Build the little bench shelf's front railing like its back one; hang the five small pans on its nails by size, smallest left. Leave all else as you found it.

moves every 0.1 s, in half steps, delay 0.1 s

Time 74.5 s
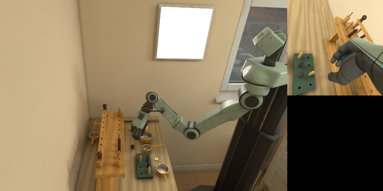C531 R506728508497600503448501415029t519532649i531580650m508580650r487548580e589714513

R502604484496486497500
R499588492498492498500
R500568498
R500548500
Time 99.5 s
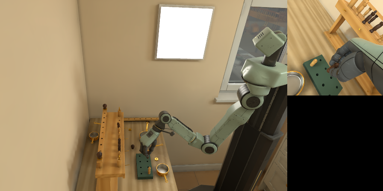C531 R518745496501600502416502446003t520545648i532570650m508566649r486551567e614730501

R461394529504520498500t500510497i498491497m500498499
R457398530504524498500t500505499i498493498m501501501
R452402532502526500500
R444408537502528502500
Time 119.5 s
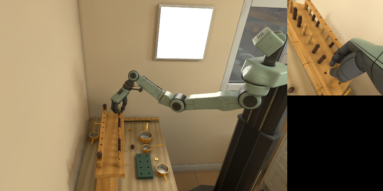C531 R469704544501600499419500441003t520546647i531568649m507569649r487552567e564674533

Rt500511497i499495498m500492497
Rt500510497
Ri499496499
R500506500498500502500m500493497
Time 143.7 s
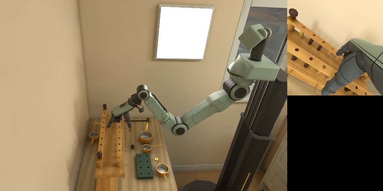C531 R472699500495600500401495490079t519490648i521624649m508553593r487548580e565705513

hold
hold
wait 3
R517498506498504502500t500507501i500496501
R534496510497510504500t500511501i500492501
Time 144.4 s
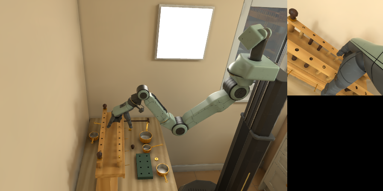C531 R472699500495600500401495490081t519487648i519623649m508553590r487548580e565705513

R548498512495518507500t500513500i500491500
R562502514495522509500t500511500i500494499
R573512517495528509500t500510500
R577524516495536507500t500509499i500495499
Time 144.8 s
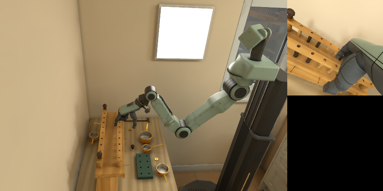C531 R482699503489599497401490502060t520502648i520610651m508553590r487548580e573712513

R579536516494540503500t500510494i500493500
R577548518494542501500t501511486i500491495
R569560519494544497500t502510483i500490489
R563570516493544493500i501490485
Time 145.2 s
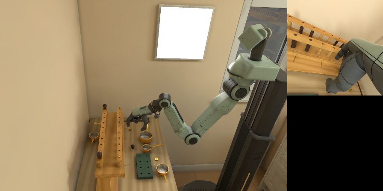C531 R499706507484599496406486532042t520516642i520602649m508553590r487548580e589723511

R556576515495542491500t501506493i502491485
R552580515497540490500t500507497i502491491
R550582514497538490500t500505499i501497497
R548582512497536490500t500501500i500497500
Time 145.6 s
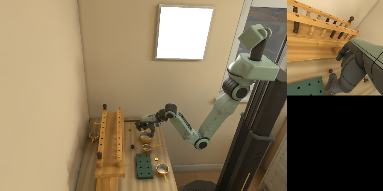C531 R512723510488599496421493561026t522525629i522588631m508553590r487548580e604730511

R546582512499534490500i500497500
R546582510501532490500t501500500
R543582508501530490500m500500499
R544582510501530492500t501505499i501496499m500500498r500500498
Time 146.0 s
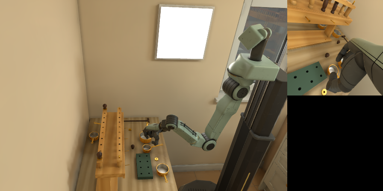C531 R523741513493600497439499580023t522527629i522584631m508553590r487548580e617734512

R541582509501526494500t500501500i500499500m500499500r500501500
R539582507503522494500t500501500i500501500r500500501
R533580506503518496500m500500501r500500501
R527574505501514496500i500501500
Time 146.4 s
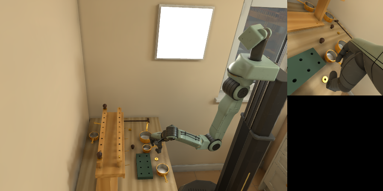C531 R532760515498600499457500590019t523529629i523583630m508552590r487549579e626736514

R518564502500510498500
R510554501
R504544501500502498500
R500530500
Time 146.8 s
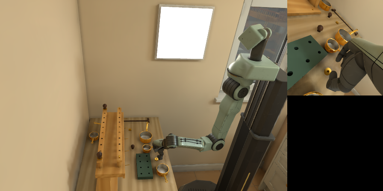C531 R537774516499600500464500593020t523529629i523584630m508552590r487549580e632736516

R500514500500500500500
R500504500
hold
hold
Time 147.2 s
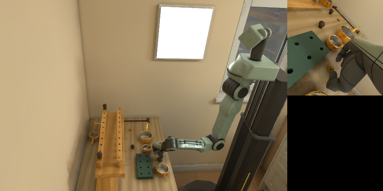C531 R537779516500600500465500593020t523529629i523584630m508552590r487549580e632736516

R500516500
R500532500t499502500i500498500
R502534500t499505500i500495500
R502528500t500505500
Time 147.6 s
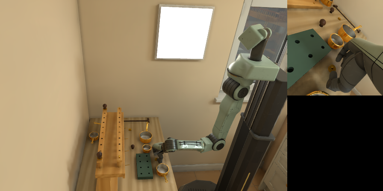C531 R537782516500600500464500593019t523529629i523583630m508552590r487549580e632736516

R500516500i500495500
R500504502i500495500
Rt500501500i500496501
Rt500502500i501496501
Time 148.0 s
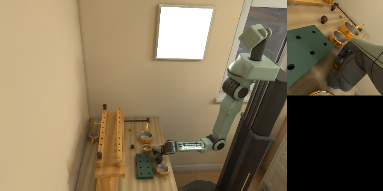C531 R537785516500600500465500593012t522534629i523578630m508552590r487549580e633736516

Rt500503500i501496501
Rt500499500i500499500
R500504498t500503498i500497498m500500498r500500498
Rt501508496i501493496m500499496r500500496
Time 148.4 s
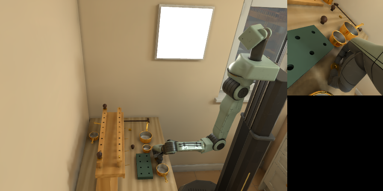C531 R537785516500600500465500594009t522535629i524574631m508552590r487549580e633736516

Rt501511495i501490495
Rt501510496m500500496r500500496
R502498500t501511496i502489496m500500496r500500497
R502484500m500500496r500500497
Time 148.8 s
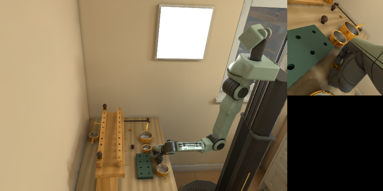C531 R537786516500600500465500593007t522537628i524574629m508552585r487549575e633736516

R500464500m500500496r500501497
R498442496500498500500m500500496r500501497
R495428491500494500500
R485414480500486500500m500501497r500501497
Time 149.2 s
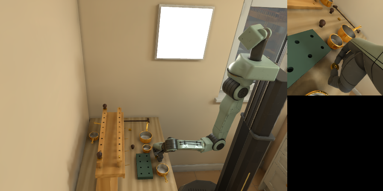C531 R537778516500600500464500593007t522537629i524573630m508552580r487550571e632736516

R476404471500480500500
R465402464500476502500
R457404463499472504500m500501498r500501498
R449404468499474506500
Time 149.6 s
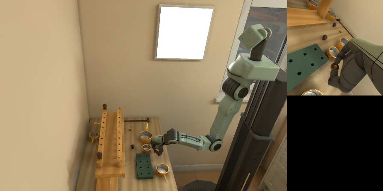C531 R532758510499600500451500587007t522537629i524573630m508553577r487550568e625735513

R446406473499476508500
R442408475499478508500
R438410476499480510500
R436414474499480510500
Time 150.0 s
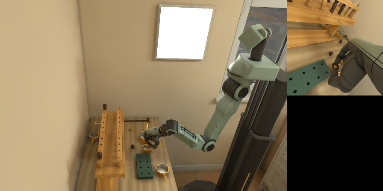C531 R520737503494600498436497576008t522537629i524573630m508554576r487551567e611732508

R434416470499478508500
R431420463499476506500
R430426455501474504500
R430434445502470502500
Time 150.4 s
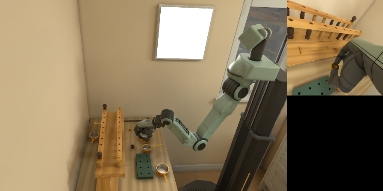C531 R507720497489599497425494566008t522537629i524573630m508554576r487551567e594725502

R433438434502466500500
R436446424502462498500
R441452417504460498500
R448460408505458495500
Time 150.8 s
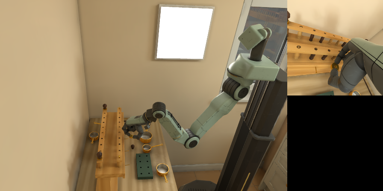C531 R490704482491599496410493543008t522537629i524573630m508554576r487551567e578713495

R457468401503456496500
R466478395503456496500
R474486396503458496500
R484498407503464496500
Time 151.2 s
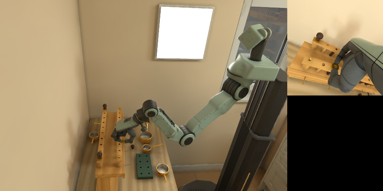C531 R480697461496600499401497511008t522537629i524573630m508554576r487551567e568701487

R493510428501472496500
R499522460500484498500
R500528488
R502522500
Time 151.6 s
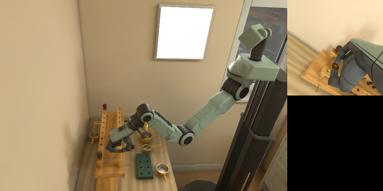C531 R477698445500600501401500490008t522537629i524573630m508554576r487551567e566696482

hold
hold
hold
R500510500
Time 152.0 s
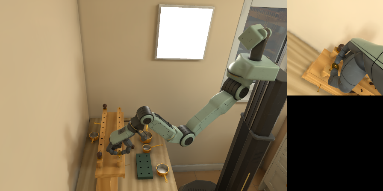C531 R478701445500600500401500490008t522537629i524573630m508554576r487551567e567698482

R498520502
R500522502
R500518500
R500518500
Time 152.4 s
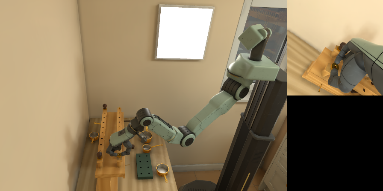C531 R477704445500600500401500490008t522537629i524573630m508554576r487551567e568699483

R500516500
R500510500
hold
hold
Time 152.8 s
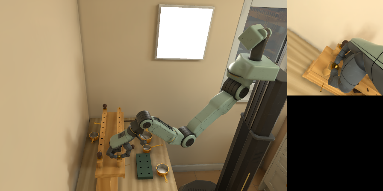C531 R477707445500600500401500490008t522537629i524573630m508554576r487551567e569701484

Rt501508496i501492496
R500498500t500503499i500497499
Rt500499500i500501500
hold
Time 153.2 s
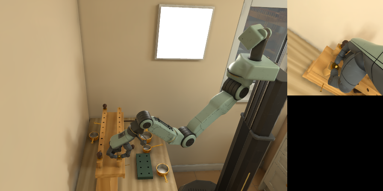C531 R477707445500600500401500490008t522536629i524573630m508554576r487551567e569701484

Rt500499500i500501500
Rt500499500i500501500
Rt500496500i500503500
Rt500493501i499508500m500499504r500499504
Rt500496500i499506500m500499507r500498506
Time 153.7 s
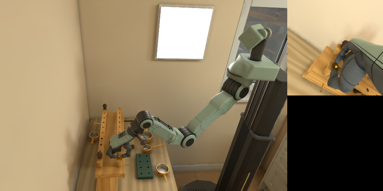C531 R477707445500600500401500490013t522533629i524577631m508554576r487551567e569701484

R500498500t500499500m500501508r500499506
R500484500m500500507r500499507
R500466502t500500499i500501500m500500506r500499506
R497462521500504500500t500499500m500499505r500499505
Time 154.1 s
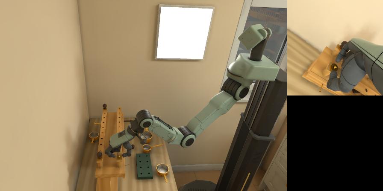C531 R477705445499600500401499490018t522530629i523582631m508553585r487549576e569700483

R492468543502510500500
R485476573504518498500
R480482597504524499500
R482490611502526500500
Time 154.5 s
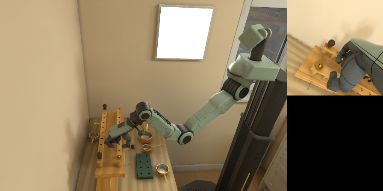C531 R475698457500600502400500500019t522529629i523583631m508552589r487548579e565697485

R488494612502526500500
R493494614504528499500
R497494613502530500500
R503498615500530500500
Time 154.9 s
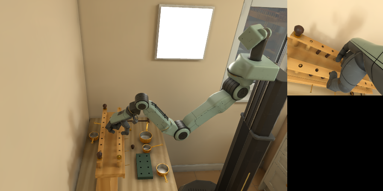C531 R473697480500600503402500518019t522529629i523583631m508552589r487548579e563699495

R507502616500530500500
R511504616500532500500
R517506615500532500500
R523510612498530502500
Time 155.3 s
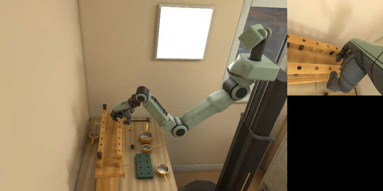C531 R475697508501600501410500544019t522529629i523583631m508552589r487548579e562701506

R527514612497530504500
R530520609497528504500
R534528607494526503500
R536536604494522503500
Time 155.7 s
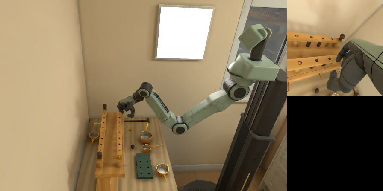C531 R481701533497600498422499562019t522529629i523583631m508552589r487548579e566706517

R533542603496516502500
R527550599498512502500
R519558596498510500500
R510566593500510500500
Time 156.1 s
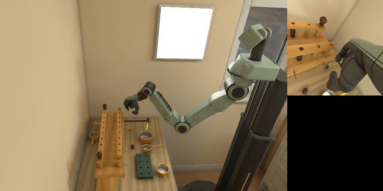C531 R487711555495600495430500571019t522529629i523583631m508552589r487548579e574713528

R504570590502510498500
R501578583504510498500
R494582577504508498500
R491588570504508498500
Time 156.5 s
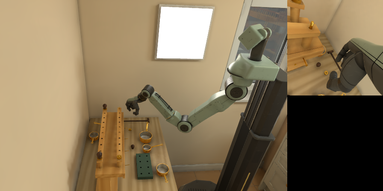C531 R488727575497600496435501576019t522529629i523583631m508552589r487549579e581717535

R490592564506508497500
R491600556506506497500
R490602546504506499500
R490606536504506499500
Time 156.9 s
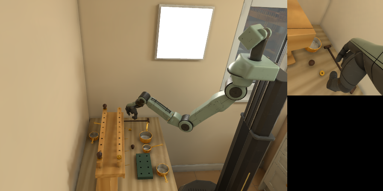C531 R486749589500600498439502579019t522529629i523583631m508552589r487549579e584718539

R491606525504504499500
R494596515
R497582506
R498560500
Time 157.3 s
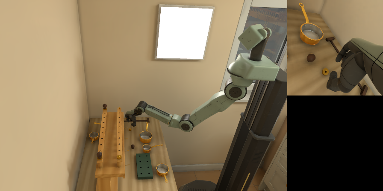C531 R485771594501600499441501581019t522529629i523583631m508552589r487549579e585719540

R498542498502500502500
R498522498
R500508498
hold
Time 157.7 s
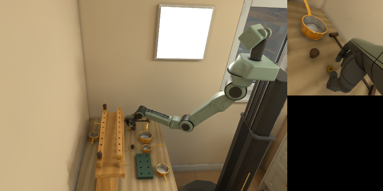C531 R485779595500600500441500581019t522529629i523583631m508552589r487549579e586719540

hold
R500514500
R498530500t500502500i500498500
R498534500t500505500i500495500
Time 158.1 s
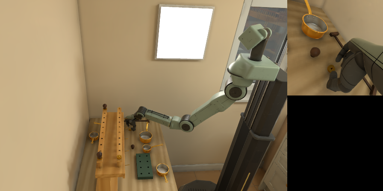C531 R485780594500600500441500581019t522529629i523583631m508552589r487549579e586719540

R500528500i500495500
R500516500i501495500
R500504500t500502500i501495500
Rt500502500i500495500
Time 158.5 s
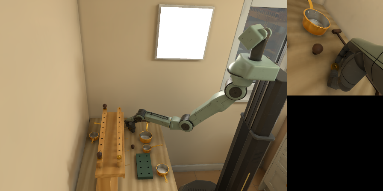C531 R485785595500600500441500581012t522534629i524577630m508552589r487549579e585718540

Rt500502500i500498500
Rt500501499i500498499
Rt501505497i501494497m500500497r500500497
Rt501509496i502490496m500500496
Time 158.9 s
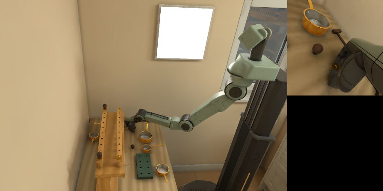C531 R485786595500600500441500581009t522535629i524575630m508552589r487549579e585718540

Rt501510496i502490496m500500496r500500496
Rt501511496i502489496m500500496r500500497
Rm500500496r500500497
R500500500m500500496r500500497
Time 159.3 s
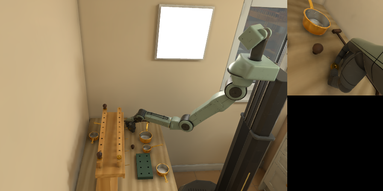C531 R485786595500600500441500581008t523536628i524574630m508553584r487549574e585718540

R500484500m500500496r500501497
R500464500
R502440504494500503500t501511495i502488494m500500497r500501497
R507424507487500506500
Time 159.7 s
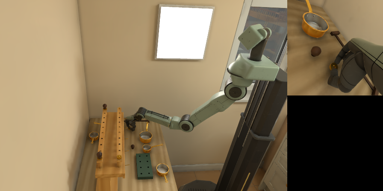C531 R485780594500600499441500581007t523537628i524573631m508553579r487550571e586719540

R509406519485502506500m500501497r500501497
R510394527487502506500
R505386526490500503500
R500384516
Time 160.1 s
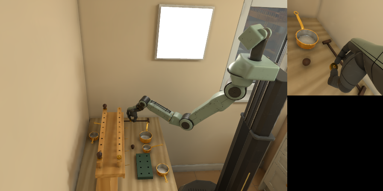C531 R487759598495599490442505581007t523536629i524573630m508554576r487551568e587718544

R488380500502498498500
R480384484506496497500
R470390468506494497500
R466398452506492497500
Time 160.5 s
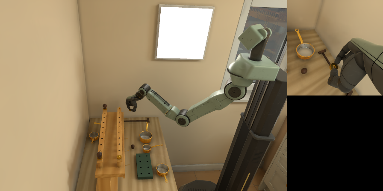C531 R484734597495600491440504580007t523536629i524573630m508554576r487551568e580713547

R462404438508488497500
R463412430506488497500
R464418422506488497500
R463426416506486497500
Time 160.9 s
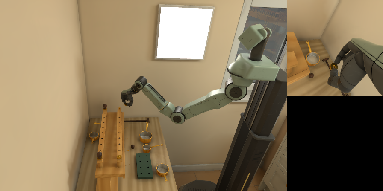C531 R476714584498600496434501575007t523536629i524573630m508554576r487551568e569705543

R464434412504484498500
R468442411504484498500
R475456418502484498500
R481474432502486500500
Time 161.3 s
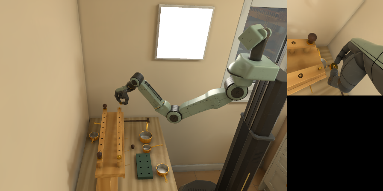C531 R468700564500600500426500567007t523536629i524573630m508554576r487551568e560697535

R489502461
R496520488
R500520502
hold
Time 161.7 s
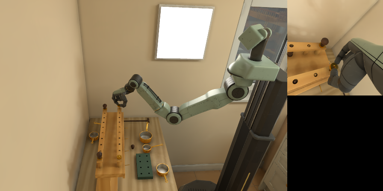C531 R467700557500600501423499563007t523536629i524573630m508554576r487551568e559697531

hold
Rt500511495r500501500
R500502498
R500508502
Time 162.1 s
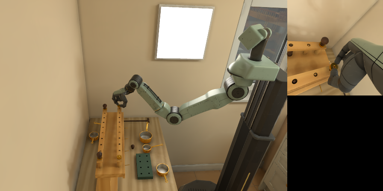C531 R467701557500600500423499563007t523536629i524573630m508554576r487551568e559697531

R502514504
R502516502
R500516500
R500516498
